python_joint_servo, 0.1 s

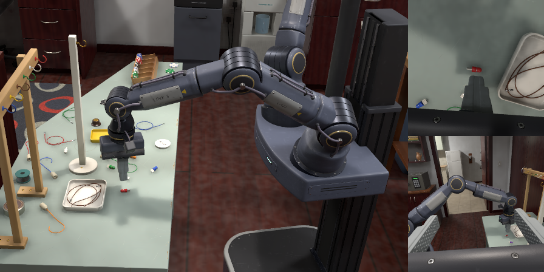R joints -31 -21 -50 100 51 91 85, 320 -251 451, 28 96 -7, 96 -28 2, 110. L joints -8 59 -1 55 -20 70 -71, 631 145 54, 0 0 -100, 100 7 0, 0. Torso joints 457. Camera 713 1367 924, -21 -83 -52, -98 21 5
right.servo_j([-0.541, -0.358, -0.871, 1.749, 0.895, 1.595, 1.490])
right.gripper.move(0.110)
left.servo_j([-0.143, 1.031, -0.020, 0.959, -0.353, 1.221, -1.235])
left.gripper.move(0.000)
torso.move(0.457)

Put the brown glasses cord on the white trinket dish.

left.servo_j([-0.135, 1.048, -0.022, 0.966, -0.353, 1.196, -1.227])
